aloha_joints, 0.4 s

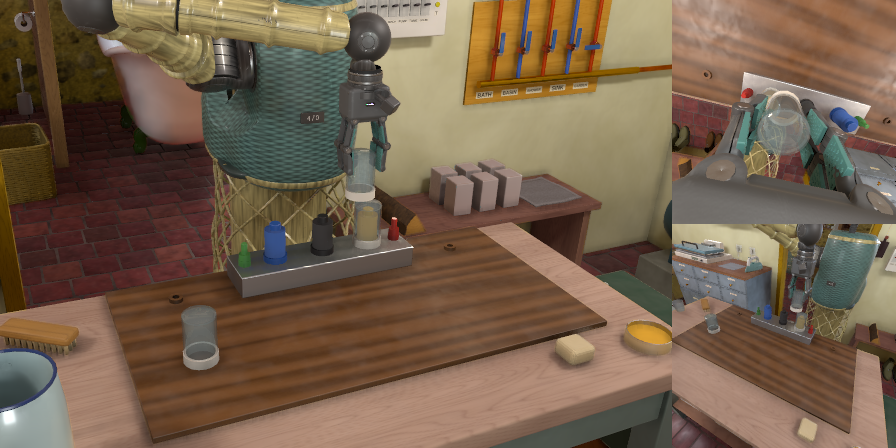R joints 119 34 74 112 -68 -82 -111, 643 -39 245, 1 0 -100, 6 -100 0, 52. Torso joints 624. Camera 1878 -522 731, -85 30 -42, 32 95 3
[2.082, 0.599, 1.294, 1.954, -1.180, -1.439, -1.930, 0.47, 0.624]

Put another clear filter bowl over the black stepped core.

[2.049, 0.752, 1.308, 2.058, -1.241, -1.478, -2.383, 0.38, 0.624]
